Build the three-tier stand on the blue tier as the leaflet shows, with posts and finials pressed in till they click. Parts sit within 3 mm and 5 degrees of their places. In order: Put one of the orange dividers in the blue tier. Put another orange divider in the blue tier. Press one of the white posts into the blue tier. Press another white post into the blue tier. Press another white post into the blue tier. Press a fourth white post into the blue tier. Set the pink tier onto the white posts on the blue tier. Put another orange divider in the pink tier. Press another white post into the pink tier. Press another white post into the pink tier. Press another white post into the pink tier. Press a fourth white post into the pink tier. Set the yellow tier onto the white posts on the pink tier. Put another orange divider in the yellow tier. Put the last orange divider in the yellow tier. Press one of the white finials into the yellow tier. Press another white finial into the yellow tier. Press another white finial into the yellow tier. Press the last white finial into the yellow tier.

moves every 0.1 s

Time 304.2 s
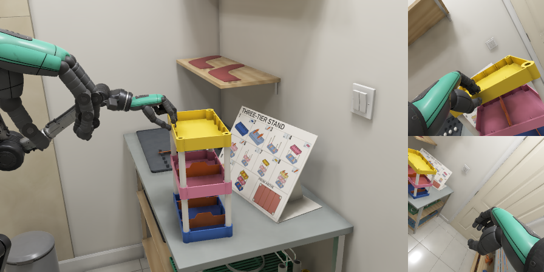C520 R453539358514599507588485546030t515525624i521569625m504569625r488570622l472572609e365550336 L469592531556582505420556478001t515462624i525446626m507446626r490457556l478458551e348606522

L500498499t500501500i500499500m500499500
Lt500501500i500498500m500498500
Lt500502500i500497500m500497500
Lt500509499i499491499m500490499r500502504l500501503
R495502501 L500498501t500511500i499490500m500490499
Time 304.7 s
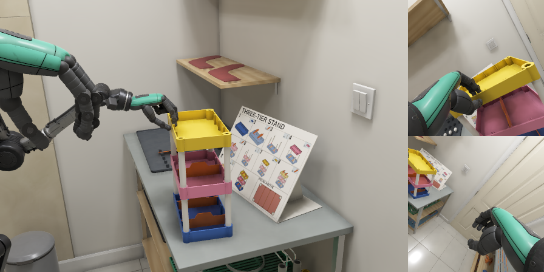C520 R453539358514599507588485546030t515525624i521569625m504569625r488570622l472572609e365550336 L469592531557582505420556478010t515466624i524442625m507441626r490457556l478459551e348606522

R487505502 L500495501t500505500i499494500m499495499r500502507l501502506
R475509505 L499488501t500501500m499498500r500500504
R464513506 L499480501t500503500i500496500m500496500r500500504l500500503
R463514507 L499473499501502501500r500500502l500500502
R470511505 L499469494501505502500i500496500r500500502l500500502
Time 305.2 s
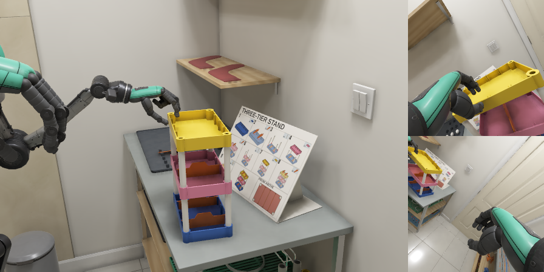C520 R440544361514599506588484546030t515525624i521569625m504569625r488570622l472572609e353556331 L469585531556582505420556479027t515474624i524432625m507432625r490459564l478460558e351605524

R483506504 L499470487501510502500m500499500r500500502
R494503502 L499474480502514503500
L498477476502517504500r500501501
L498478473502518505500r500501501
L497478472502518505500
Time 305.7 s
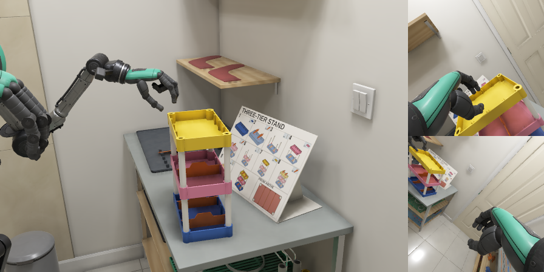C520 R436546362514599507588485546030t515525624i521569625m504569625r488570622l472572609e349557330 L468572521551586495414551501030t515476624i524431625m507431625r490460566l478460559e361600534

L497477472502519504500
L497477472502519504500
L498478472502519505500
L498479473502518505500
L498479474502517504500
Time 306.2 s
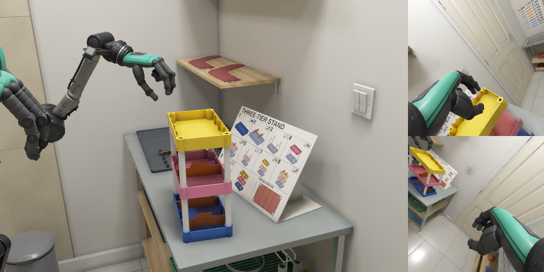C520 R436546362513599507588485546030t515525624i521569625m504569625r488570622l472572609e349557330 L466561506540590485415543532030t515476624i524431625m507431625r490460566l478460559e374591542

L499482478501514503500
L499487484501511502500
L499493491500506501500
L499497497500502501500
hold
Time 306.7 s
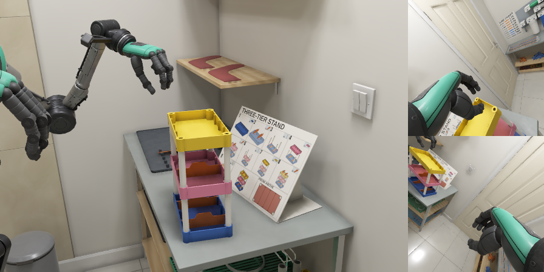C520 R436546361513599507588485546030t515525624i521569625m504569625r488570622l472572609e349557330 L465556499534592481420539545030t515476624i524431625m507431625r490460566l478460559e382586543

hold
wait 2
L500500500
L500501499
hold
hold
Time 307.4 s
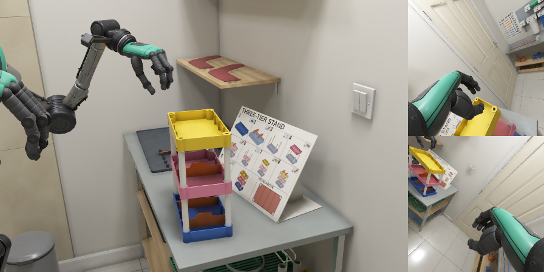C520 R436546361513599507588485546030t515525624i521569625m504569625r488570622l472572609e349557330 L465556499534592481420539545030t515476624i524431625m507431625r490460566l478460559e382586543

hold
B501502501
B504509505
L501500501 B509518510
B513528516
B517536521
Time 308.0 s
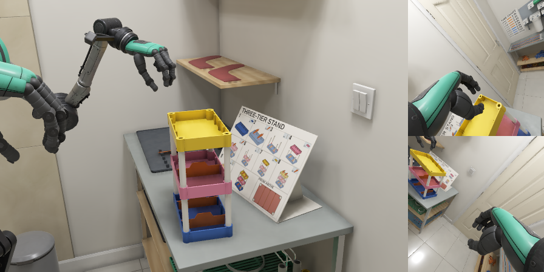C520 R439545366514599508587484547030t515525624i521569625m504569625r488570622l472572609e357557336 L467555504534592482419539544030t515476624i524431625m507431625r490460566l478460559e384586550

B520545525
B523551529
R500499502 B525557532
B527561535
B528565536
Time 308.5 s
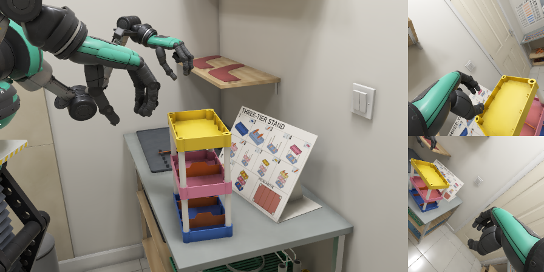C520 R467546405512599509581485557030t515525624i521569625m504569625r488570622l472572609e385557363 L478556545536592486414539534030t515476624i524431625m507431625r490460566l478460559e390586579

B529566537
B529567537
B529565537
B527562535
B525558533
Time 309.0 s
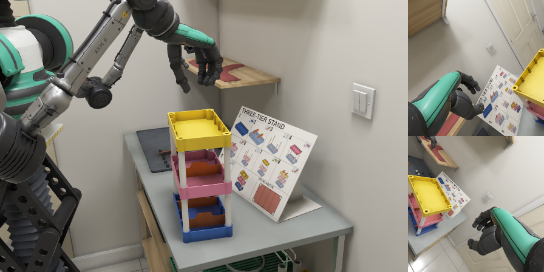C520 R492546454511599510573485567030t515525624i521569625m504569625r488570622l472572609e417557401 L486557595537592490411539523030t515476624i524431625m507431625r490460566l478460559e393586615

B523553530
B521545526
B517537521
B513529516
B509520511
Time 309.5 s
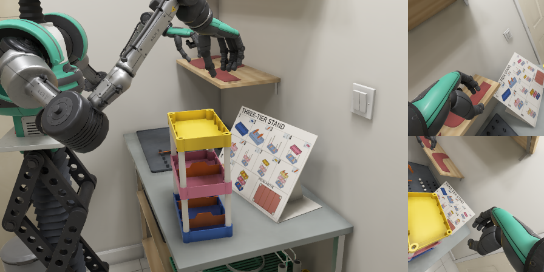C520 R505546488510599511567485573030t515525624i521569625m504569625r488570622l472572609e435557428 L486557628538592493409539515030t515476624i524431625m507431625r490460566l478460559e392586639

B505510506
hold
hold
hold
hold
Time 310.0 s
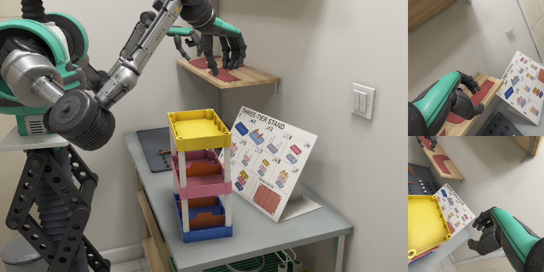C520 R506545491510599511566485574030t515525624i521569625m504569625r488570622l472572609e437557431 L486556630538592494409539514030t515476624i524431625m507431625r490460566l478460559e392586642

hold
hold
hold
hold
L497505500501502501500i500501500m500501500
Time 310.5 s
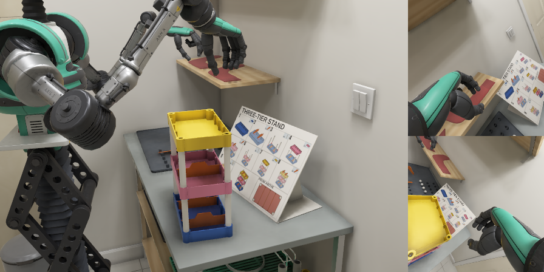C520 R506545491510599511566485574030t515525624i521569625m504569625r488570622l472572609e437557431 L486556630538592494409539514030t515476624i524431625m507431625r490460566l478460559e392586642

L493513502503504503500t500499500
L488524506506507506500t501493499i500504499m500503499r500500499l501500499
L484533508508510509500t500499500i500501500m499500500r499500500l501501500
L481539510509512510500t501494499i500504499m500503499r500500499
L479541509509512511500t500501501i500500501m500501501r500500501l500500501
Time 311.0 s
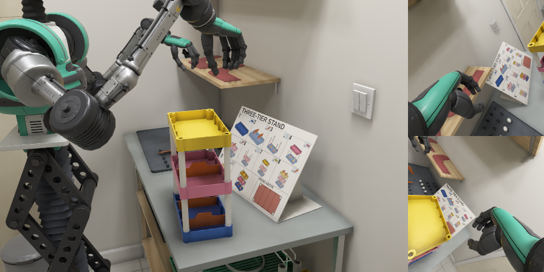C520 R506545491510599511566485574030t515525624i521569625m504569625r488570622l472572609e437557431 L479570633527596500408526530024t515472624i524433625m506433625r490460566l479461559e384587643

L479542509509512511500t500496500i500501500m500502500r500500499
L480542509510512511500t499502501i500499501m500500501r500500501
L480542509510513511500
L479542508509513511500m500499500
L479542509509513511500t500501500
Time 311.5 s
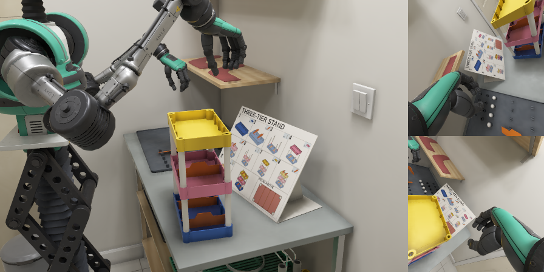C520 R506545491510599511566485574030t515525624i521569625m504569625r488570622l472572609e437557431 L468592638509599512415502552023t515472625i524434626m506434625r490460567l479461560e373587644

L480542509510512511500
L484542509510512511500
L488542509509512511500e495497503
L494542510509513510500
L498542511510513510500
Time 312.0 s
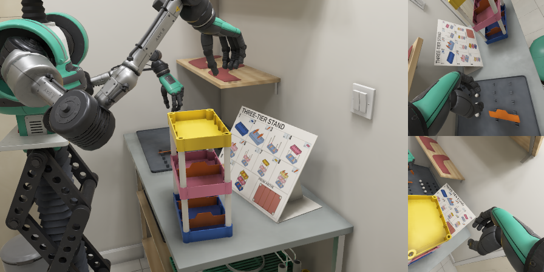C520 R506545491510599511566485574030t515525624i521569625m504569625r488570622l472572609e437557431 L460612643496596527428479566024t515472624i524434626m506433625r490460567l479461560e368585646

L500542511510512510500
L500542510510512511500
L500542511509512510500
L500542510509513510500
L500543510509513510500
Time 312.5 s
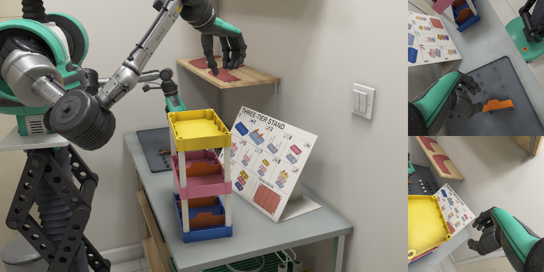C520 R506545491510599511566485574030t515525624i521569625m504569625r488570622l472572609e437557431 L460636651485587547453452574024t515472624i524434626m506433625r490460567l479461560e375584647

L500543510510513510500
L499542510509512510500
L499538509508511509500
L499529506506508506500
L500519504505506504500
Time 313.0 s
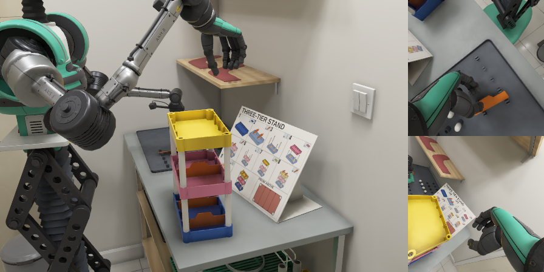C520 R506545491510599511566485574030t515525624i521569625m504569625r488570622l472572609e437557431 L459655656482576562477435573024t515472624i524434626m506433625r490460567l479461560e385586644

L500509502
L499503501
L499500500
hold
hold
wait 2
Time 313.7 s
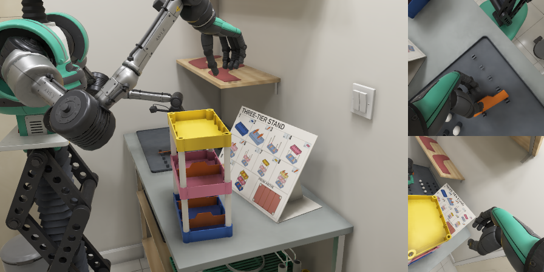C520 R506545491510599511566485574030t515525624i521569625m504569625r488570622l472572609e437557431 L459658657482574564480433572024t515472624i524434626m506433625r490460567l479461560e386587643

hold
L500500501
hold
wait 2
L500502502
L501504505
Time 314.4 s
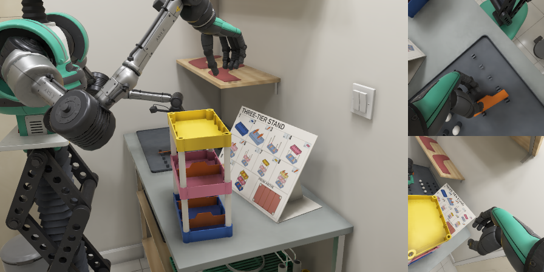C520 R506545491510599511566485574030t515525624i521569625m504569625r488570622l472572609e437557431 L459658657482574564480433572024t515472624i524434626m506433625r490460567l479461560e386587643

L502508509501500500500
L502510511501499500500
L500511510
L499510509
L498508507
